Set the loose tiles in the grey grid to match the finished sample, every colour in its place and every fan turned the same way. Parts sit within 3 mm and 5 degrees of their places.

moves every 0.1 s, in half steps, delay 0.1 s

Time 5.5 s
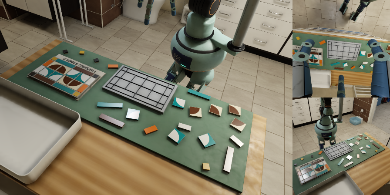C546 R517591451500600500566500425142t500418647i571541647m429541647e576509513

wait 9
R500502500t500501500i499500500m501500500
R497510498t500512500i490494500m510494500
R491522496
R482542490t500511499i491495499m509495499
R475560487t500507499i491495499m509495499
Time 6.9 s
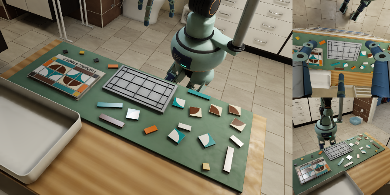C546 R516593451500600500566500425129t500428647i563536647m437536647e575509512

R470570484t500506500i490495500m510495500
R470570484t500505500i490494500m510494500
R470572484t500506500i489494500m511494500
R471566485t500507500i490494500m510494500
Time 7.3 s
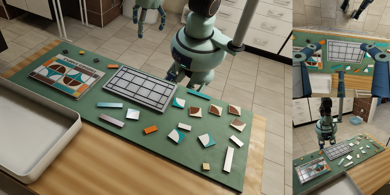C546 R510607448501600500566500425107t500436647i552530647m448530647e567511504

R481548489t500508500i490494500m510494500
R489530495t500508500i496497500m504497500
R495514497t500508500i496497500m504497500
R498504499t500509500i496498499m504498499
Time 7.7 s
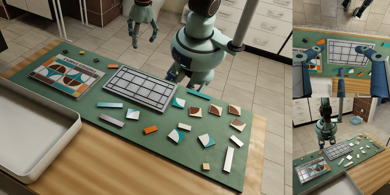C546 R505619445501600500566500425083t500446646i541524647m459524647e561514498

Rt500510499
Rt500506500i491495499m509495499
Rt500504499i499499499m501499499 B500500501
B501502509
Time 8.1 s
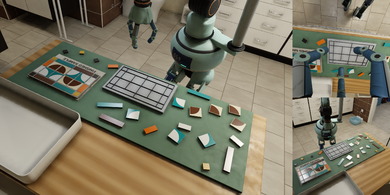C546 R505619445500600500566500425070t500456646i537521646m463521646e561514498

Ri503502500m497502500 B504504523
B507507539
B509510552
B510512561
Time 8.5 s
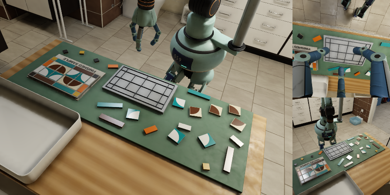C546 R510619439500600500571500430069t500457645i537521645m463521645e562514494

B511513568
B511513569
B511512566
B509511559
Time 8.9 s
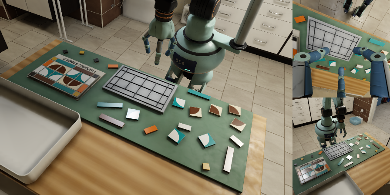C546 R529619417500600500585500447070t500457645i537522645m463522645e567514482

B507509547
R501500502 B505506532
B503503517
hold
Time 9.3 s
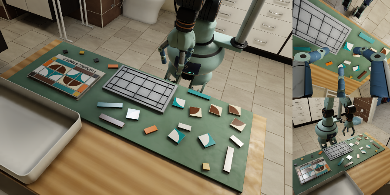C546 R542619407500600500591500458070t500457645i537522645m463522645e571514478

hold
hold
hold
hold
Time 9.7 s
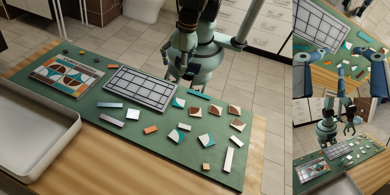C546 R542619407500600500591500458070t500457645i537522645m463522645e571514478

R491500505500508500500t500504496i494496492m506496492
R478502514500520500500t500509491i490494487m510494487
R457504526500540500500t500511488i490494488m510494488
R440508539500556500500t500510492i498499497m502499497
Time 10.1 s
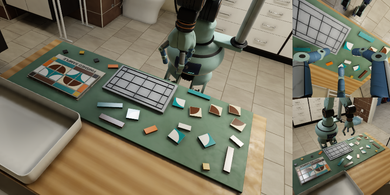C546 R538619409500600500586500449053t500464639i529517636m471517636e570513478

R419516552500564500500t500505499i497498500m503498500
R404524561500568500500t500495503i498499499m502499499
R401532564501568502500t500497499
R399536565501566502500t500501496
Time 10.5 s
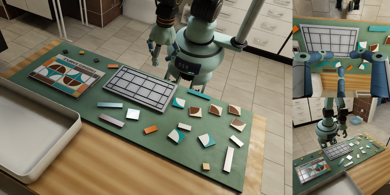C546 R523622419501600499557499418044t500470636i526515634m474515634e567514479

R395540567501568502500t500504497i498499499m502499499
R394544565501568502500t500506497i491495495m509495495
R396550564501568502500t500502500i500499500m500499500
R395554567501570502500t500501500i502501501m498501501
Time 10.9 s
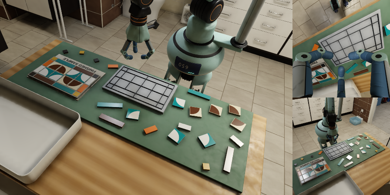C546 R498632435501600499503499400035t500472632i521512631m479512631e553519476

R397556566501568502500
R396560564501568502500
R396562564502568503500
R398564563502568503500
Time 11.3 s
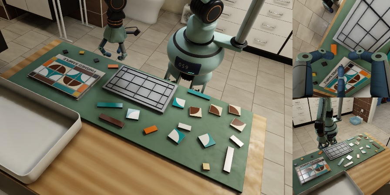C546 R478643447501600499459500409040t500472633i524514632m476514632e539525475

R411558557501566502500
R428546544501560502500
R451534530501546502500
R471522518501528502500
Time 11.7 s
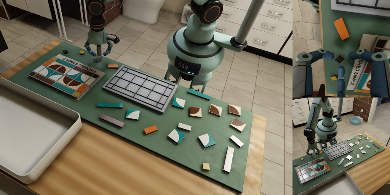C546 R458656460501600500418501442040t500472633i524514633m476514633e521538477

R488512507499514503500
hold
hold
hold
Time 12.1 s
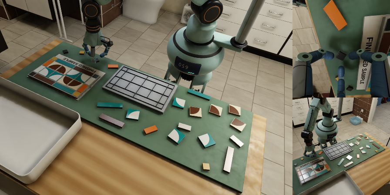C546 R455658462500600500413500450040t500472633i524514633m476514633e520539477

R496514498502498499500
R492528495
R495526496500498500500
R499516498
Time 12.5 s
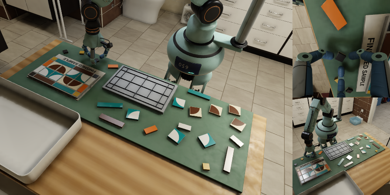C546 R454661461501600500414501450040t500472633i524514633m476514633e518541477

hold
R500502500
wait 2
R500502500
R500504500
hold
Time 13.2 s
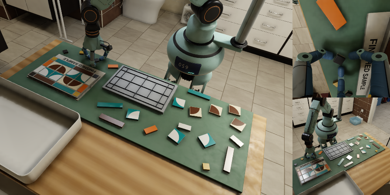C546 R454664461500600500414500449040t500472633i524514632m476514632e517542476

hold
R503500501t500505500i496498500m504498500
R503496501
R500496500t500505500m504498500
Rt500503500i496498500m504498500
Rt500503500i496498500m504498500
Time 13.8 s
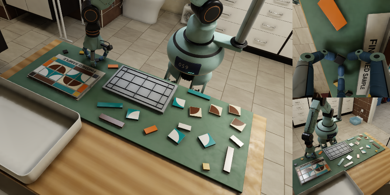C546 R454663461500600500414500449032t500477633i521512632m479512632e517542476

Ri496498500m504498500
Rt500503500i496497500m504497500
Rt500499500i500499500m500499500
Rt500502498i496498497m504498497
Rt500505496i492496494m508496494
